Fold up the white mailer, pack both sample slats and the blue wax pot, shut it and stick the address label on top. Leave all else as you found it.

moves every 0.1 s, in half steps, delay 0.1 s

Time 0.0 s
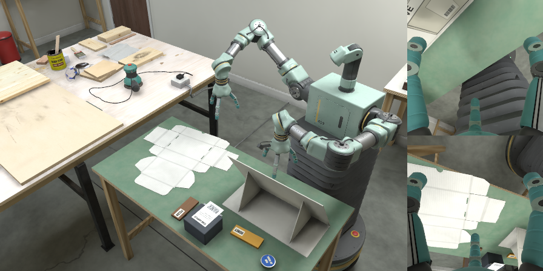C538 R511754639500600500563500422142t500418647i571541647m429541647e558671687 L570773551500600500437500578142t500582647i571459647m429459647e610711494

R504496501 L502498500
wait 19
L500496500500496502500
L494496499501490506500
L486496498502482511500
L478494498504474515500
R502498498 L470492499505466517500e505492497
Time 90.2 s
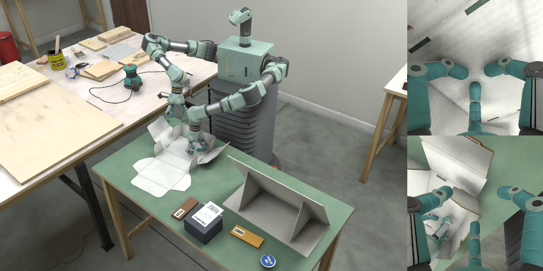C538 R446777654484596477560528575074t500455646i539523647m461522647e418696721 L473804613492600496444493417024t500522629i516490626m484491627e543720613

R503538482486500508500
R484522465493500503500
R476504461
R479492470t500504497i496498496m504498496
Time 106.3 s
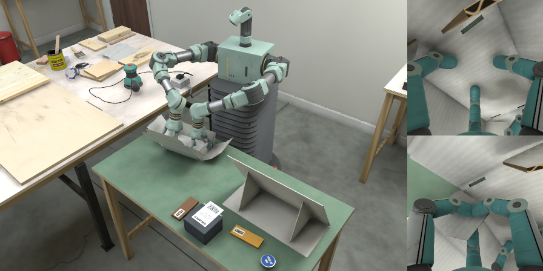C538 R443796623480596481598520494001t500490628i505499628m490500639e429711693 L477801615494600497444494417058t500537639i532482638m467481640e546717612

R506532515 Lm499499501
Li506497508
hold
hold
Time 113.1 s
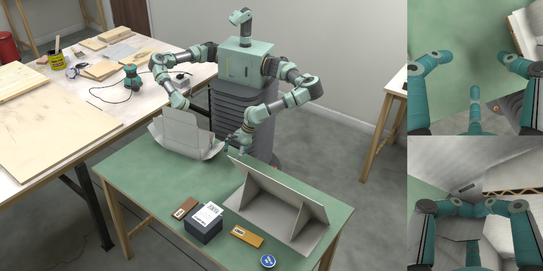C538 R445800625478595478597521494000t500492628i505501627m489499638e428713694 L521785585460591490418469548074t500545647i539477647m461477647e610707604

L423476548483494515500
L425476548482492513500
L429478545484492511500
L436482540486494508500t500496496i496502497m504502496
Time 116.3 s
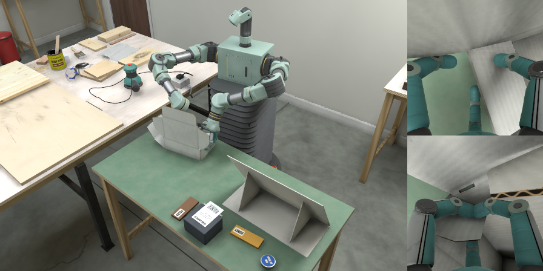C538 R445800625478595478598521494000t500492628i505501627m489499638e428713694 L485785601464584460410479537059t500538642i532481639m468481639e566704606

L504540501491502482500t500500499i497503495m504503495
L508544503493502483500t500496501i496504499m505504499
L510548504494504485500i497503501
L511552504496506485500t500496503
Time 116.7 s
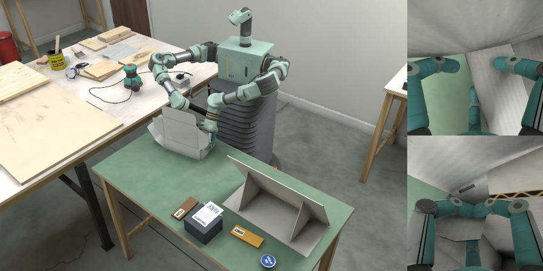C538 R445800625478595477598521494000t500492628i505501627m489499638e428713694 L484787601469583454408486538052t500536635i526483633m472482633e560703608

L513554504497508483500
L515556505497508483500
hold
L517556507497506483500
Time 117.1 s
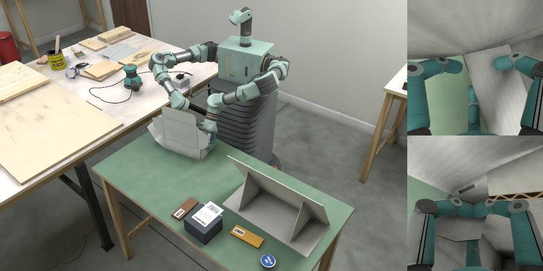C538 R445800625478595477598521494000t500492628i505501627m489499638e428713694 L484787601467582453410488541048t500537634i523485634m474482634e560703608

L517556507499504482500
hold
hold
hold
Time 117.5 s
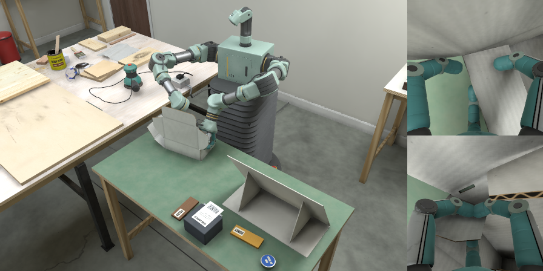C538 R445800625478595477598521494000t500492628i505501627m489499638e428713694 L484787601467581452410488542048t500537633i523485634m474482634e560703608

L519542505506500489500t500496505m501504500e490514500
L520528503511498496500t500496504i503500501m499503501e509510493
L520516503516498503500t500497503i506498502m496501502
L518504501517498505500t500497502i507497503m495500502
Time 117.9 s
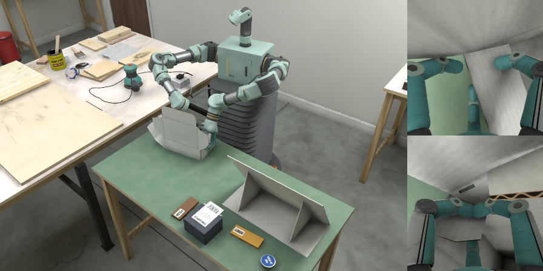C538 R445800625478595477598521494000t500492628i505501627m489499638e428713694 L484787601465582455410484540049t500538635i524486634m475482635e561703608

L522494502517502509500t500499503i509496505m492499504
L526484502514504513500t500497502i507496505m493499505
L532476505511508516500i503498503
L536470504511510516500t500496499i502499503m498499503
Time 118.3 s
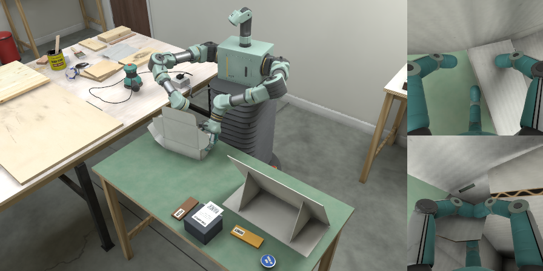C538 R445800625478595478598521494000t500492628i505501627m489499638e428713694 L487786601459584464412473539061t500539639i533481639m467481639e570705605

L539468497510512512500t500501505i506497507m495496507
L545466487509514508500t500502505
L552464480508514499500
L557462475509514493500t500501502
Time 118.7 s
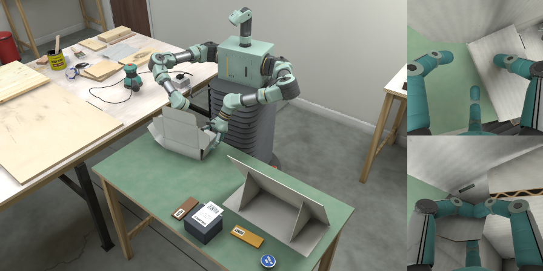C538 R445800625478595478598521494000t500492628i505501627m489499638e428713694 L494780600451582472417465543070t500539643i539478646m461477646e584705602

L566462473512512488500t500502502
L572462472517506485500t500505503e558464514
L575462478523492484500t500505502e554466515
L575464490529478485500e546468516
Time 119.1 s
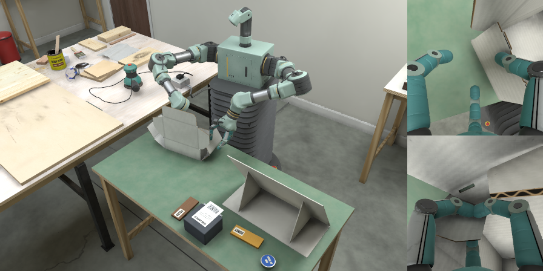C538 R445800625478595478598521494000t500492628i505501627m489499638e428713694 L504775596454586480417467546072t500541645i539478647m461477647e597700604

L566466505533464485500e536478512
L552468519532454489500e525480510
L534468536528448491500
L518468548523446494500
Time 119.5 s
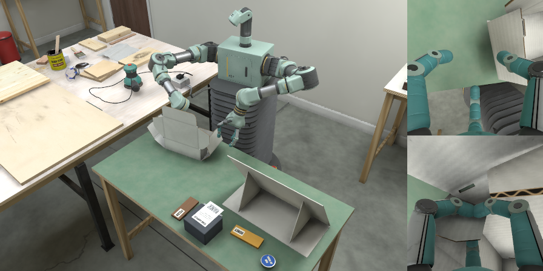C538 R445800625478595478598521494000t500492628i505501627m489499638e428713694 L517769596465593489408467520074t500544646i539478647m461477647e604695606

L509466554521446494500
L503468553521448495500
L501478539515462496500
hold
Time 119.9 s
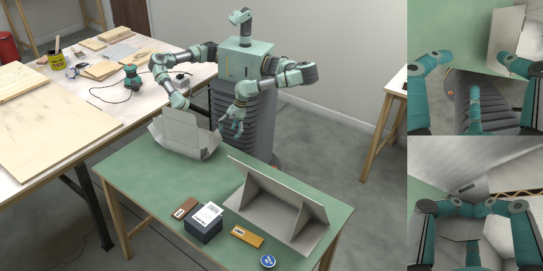C538 R445800625478595478598521494000t500492628i505501627m489499638e428713694 L519764605471595491406470487074t500544646i539478647m461477647e604691608

hold
L500498502
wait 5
L499496504
hold
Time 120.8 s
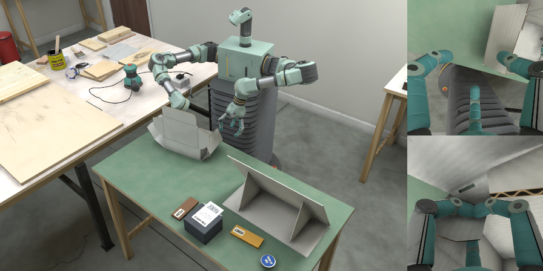C538 R445800625478595478598521494000t500492628i505501627m489499638e428713694 L519763606472596492406471481074t500544646i539478647m461477647e604690608

hold
L498498502
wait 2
L492504513502478500500
L485510526504458501500
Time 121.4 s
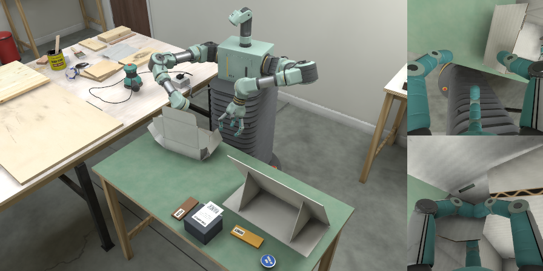C538 R445800625478595478598521494000t500492628i505501627m489499638e428713694 L519763607472596492406471481074t500544646i539478647m461477647e604689608

L479514537504440499500
L477514541504436499500
L476514543504434499500e435484503
L476514545504436499500e430486504
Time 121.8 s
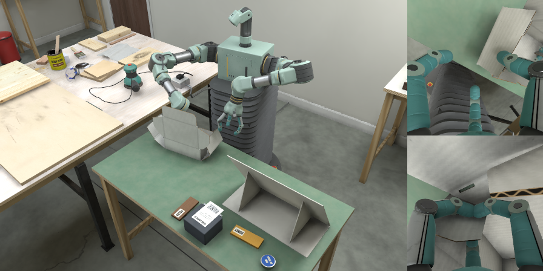C538 R445800625478595478598521494000t500492628i505501627m489499638e428713694 L516765611475596486415472455074t500544646i539478647m461477647e597688608

L476514547504436499500e426488506
L473514550504436501500e424496505
L471518554504438501500e420502507
L468526557501446504500e413508510
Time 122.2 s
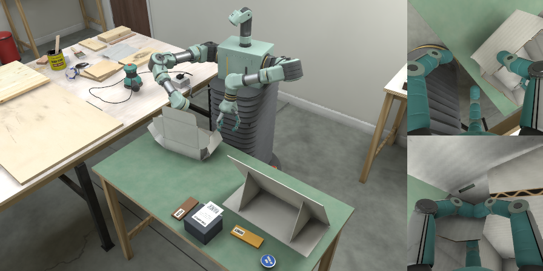C538 R445800625478595478598521494000t500492628i505501627m489499638e428713694 L513768618482596481438474426074t500544646i539478647m461477647e585686609

L461546564493462507500
L454566567484478511500
L458578556478492512500
L464578532477498514500
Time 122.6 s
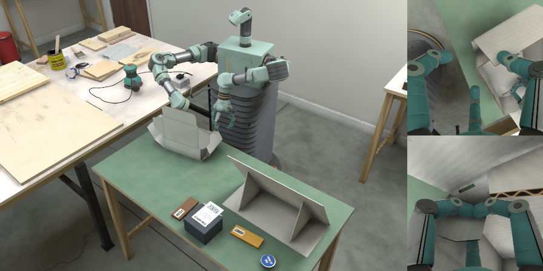C538 R445800625478595478598521494000t500492628i505501627m489499638e428713694 L507775628484595473460469414074t500544646i539478647m461477647e569688611

L470556497t500501501
L472532471491500507500
L475510457
L478506460
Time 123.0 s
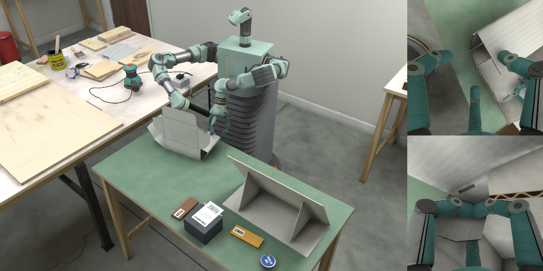C538 R445800625478595478598521494000t500492628i505501627m489499638e428713694 L500785630479590463463458417075t500546647i539478647m461477647e557694613

L486502473
L496496487504500499500
L511474508507500497500
L523450520511500496500m500501500e530462505
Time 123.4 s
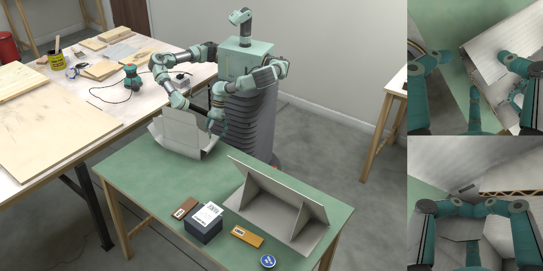C538 R445800625478595478598521494000t500492628i505501627m489499638e428713694 L498786625479590463463457418075t500545647i539478647m461477647e558695612

L532420524516502491500t500499499m500501499e547444508
L535404518518508489500
L537414498516522489500
L538438480510538491500
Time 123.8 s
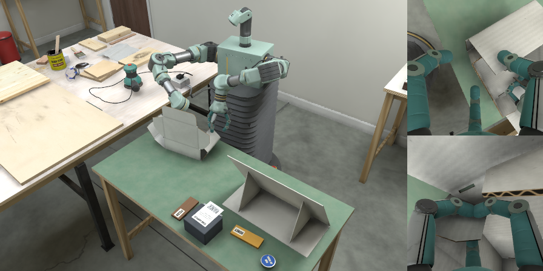C538 R445800625478595478598521494000t500492628i505501627m489499638e428713694 L502777628481593468461463415074t500545647i539478647m461477647e565687613

L539464462503552494500
L540476454500560498500
L539480450498564500500
L537482448498566500500
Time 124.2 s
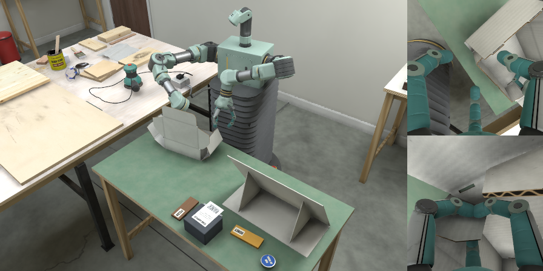C538 R445800625478595478598521494000t500492628i505501627m489499638e428713694 L509767624479595478438470427074t500545646i539478647m461478646e581684611

L534484445496566499500
L530486442496566499500
L527496440492564499500
L523508439486564500500e545522496
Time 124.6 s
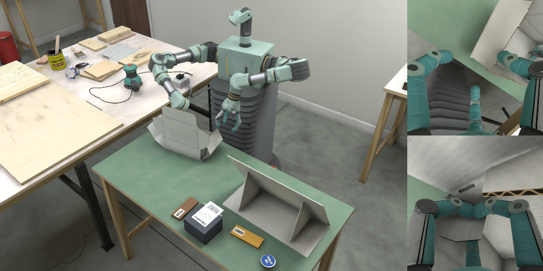C538 R445800625478595478598521494000t500492628i505501627m489499638e428713694 L514764616473595486418469452074t500545646i539478647m461478646e596687609

L519522438482562499500
L515528436478562498500
L511532435476560498500
L507534434476560500500
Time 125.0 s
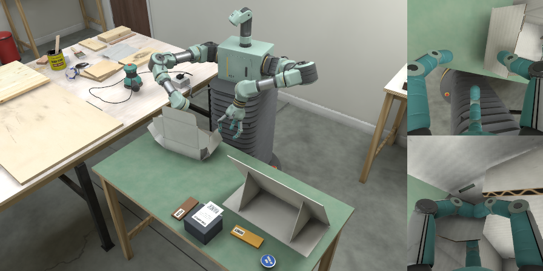C538 R445800625478595478598521494000t500492628i505501627m489499638e428713694 L518766605469594489406467488074t500545646i539478647m461478646e604691608

L502540441478558500500
L492548450480554501500
L481564466482550501500
L471574479486542502500
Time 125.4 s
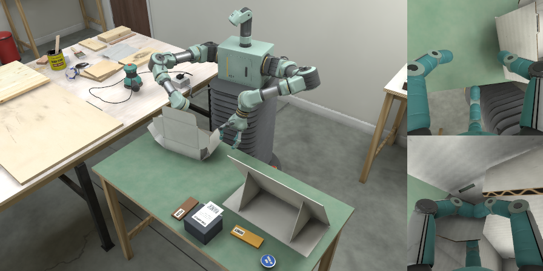C538 R445800625478595478597521494000t500492628i505501627m489499638e428713694 L519773593464593489409469528074t500545646i539478647m461478646e606697606

L475558490491528503500
hold
L496506501498504502500
hold
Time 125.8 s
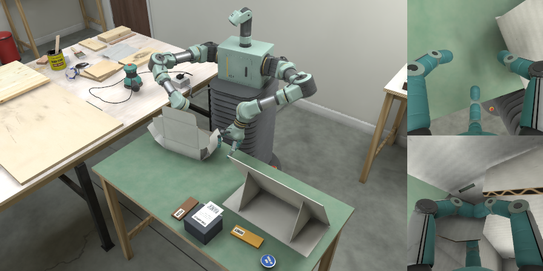C538 R445800625478595478598521494000t500492628i505501627m489499638e428713694 L515784590462592490417470547074t500545646i539478647m461478646e602703603

hold
hold
L481500507499500504500
L463504512497498508500t500496496i496502496m504502496e472506495
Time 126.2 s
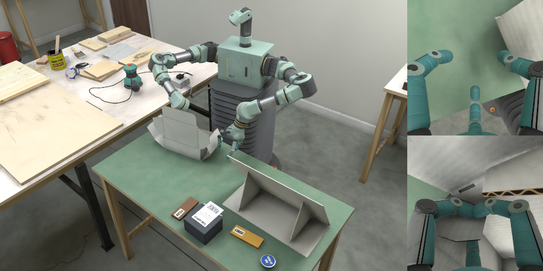C538 R445800625478595478598521494000t500492628i505501627m489499638e428713694 L515784590461592490417470548074t500545646i539478647m461478646e603703603

L448502520494498511500t500495499i494503499m506504499e462502496
L443496525492496513500t500487497i485509497m516509496
L443490527490496512500t500496495i496502494m504502494
L444488529487494514500i499500494m501500494
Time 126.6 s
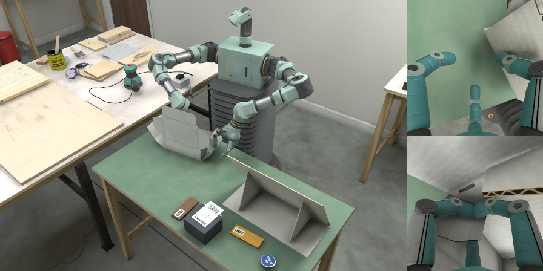C538 R445800625478595478598521494000t500492628i505501627m489499638e428713694 L508784592457589487418467548061t500539644i533481645m467481644e598704603

L445490527487494514500t500502495i503498495m497498495
L447492527488494512500t500499496i500500495m500500495
L451494524490494510500i498501495
L454496523492494511500t500499498
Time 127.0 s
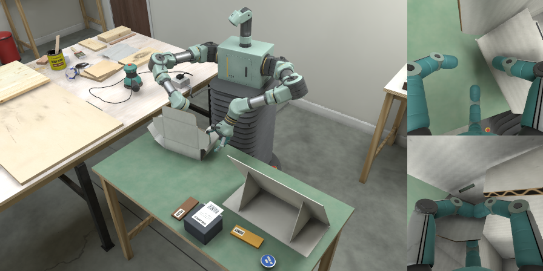C538 R445800625478595478598521494000t500492628i505501627m489499638e428713694 L498783597450584480419464547054t500535637i531482638m470482637e591704602

L460498520494494509500t500499499i499500500
L466504519499492508500t500498502i493504498m507504497
L471504515501490506500t500493499i487508494m513507494
L473508514503490505500t500492498i486508492m514508493
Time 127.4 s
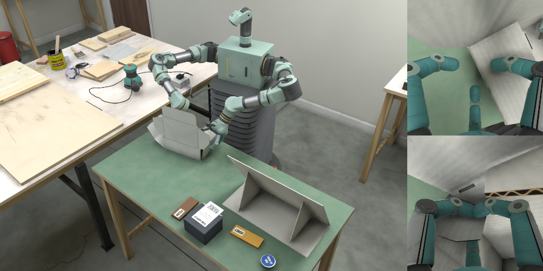C538 R445800625478595478598521494000t500492628i505501627m489499638e428713694 L492782599447581475420462546050t500532635i529483635m471483634e586707602

L482506509502492502500t500504499i505497501m495497502
Lt500507499m489495504
Lt500509500m485494506
Lt500506500m488496503
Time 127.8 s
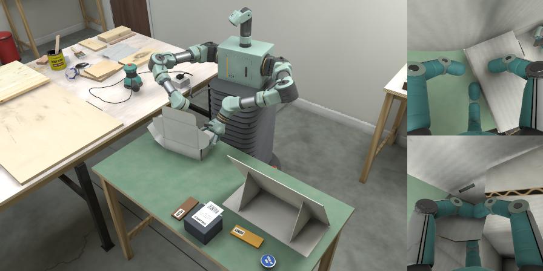C538 R445800625478595478598521494000t500492628i505501627m489499638e428713694 L488783601446580473418459541041t500531634i524486633m477485632e582709602

Lm496499501
Lm501501500
L496500501498498498500t500505505i504498505m500499504
L492502501495496491500t500506506
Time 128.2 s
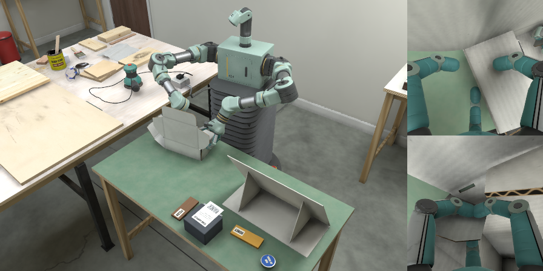C538 R445800625478595478598521494000t500492628i505501627m489499638e428713694 L488783601446580473418459541054t500536633i528483634m468482635e582709602

L488504498494492485500t500505505m498499504
L488506498489490480500t500501500m499500502e434470517
L488508500484490475500t500497498
L487510502482492473500t500495496m500501501
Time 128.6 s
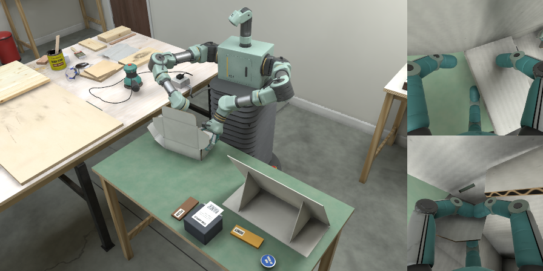C538 R445800625478595478598521494000t500492628i505501627m489499638e428713694 L487784601453583469414466539062t500541639i532481639m467480639e576706603

L489512502484494475500t500495497
L493514503487496482500
L496516501490498486500t500497500m500503500
L498516502491498490500t500496499i496503494m504504494
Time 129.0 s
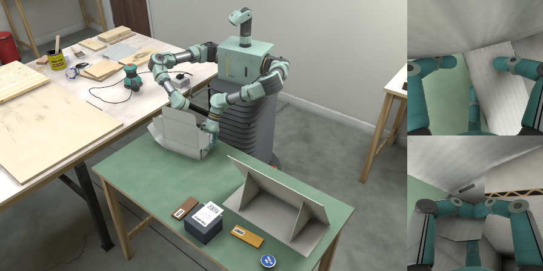C538 R445800625478595478598521494000t500492628i505501627m489499638e428713694 L486786601466585460409482538059t500536635i532481639m468479640e564701607

L500516500493500493500t500496498
L500518500495500493500t500500502m503503494
L500518500495502493500t500502504i497502498m504503497
L502516500t500497502i496503499m504504499
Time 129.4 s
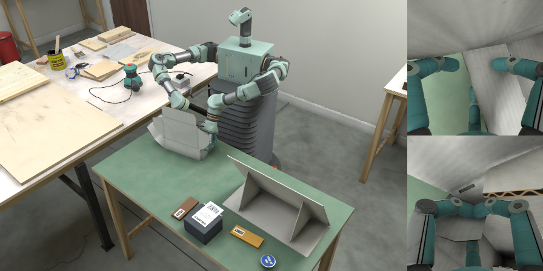C538 R445800625478595478598521494000t500492628i505501627m489499638e428713694 L485788601469584456409487538052t500534634i528483634m471482635e560702609

L502516500497502495500t500496501m503503501
L502516500497500495500t500493496i495503497m504504497
L504514501497502495500t500493494i495503497m504503497
L504514503497504495500i496502498
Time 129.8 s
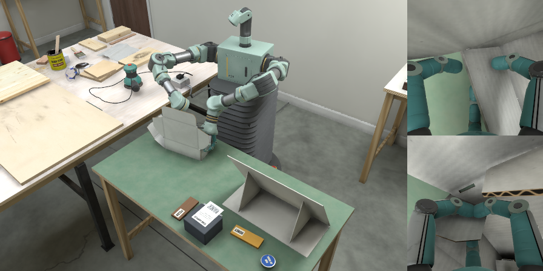C538 R445800625478595478598521494000t500492628i505501627m489499638e428713694 L485791601471584455409490540044t500534637i524486632m475485633e558703609

L504512503495506495500m502502499
L506512503495508495500
L506510503
hold
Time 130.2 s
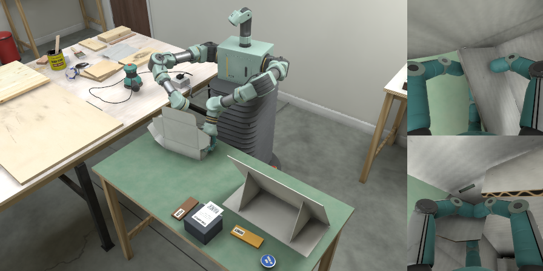C538 R445800625478595478598521494000t500492628i505501627m489499638e428713694 L485793601472584453409493542038t500532632i521488630m479486630e556703610

hold
L506520503504504490500
L507530505509506483500
L509538506510508479500
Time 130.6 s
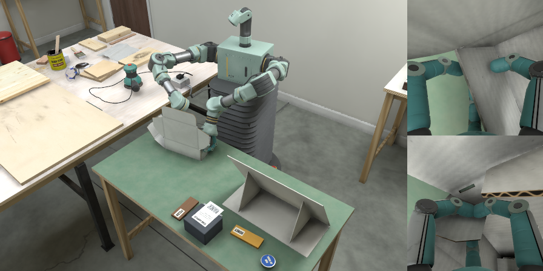C538 R445800625478595478598521494000t500492628i505501627m489499638e428713694 L485793601472584453410494544037t500532632i520488630m480487630e556703610

L510538504509506481500
L512536502505506485500m498502500
L512532500502504486500m499502500
L512532500
